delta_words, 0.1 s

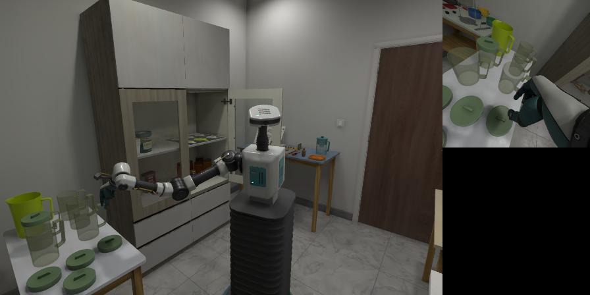R -604 540 1070, -17 97 -19, -74 0 67, 13, tips 15 27 124, 15 67 125, 7 44 74, -10 41 66, -22 39 60. Base. Camera 1558, 0 23 97, 100 1 0

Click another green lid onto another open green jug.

R right 1 down 11 open 1t500500500i500500500m500500500r500500500l500500499 B500500500
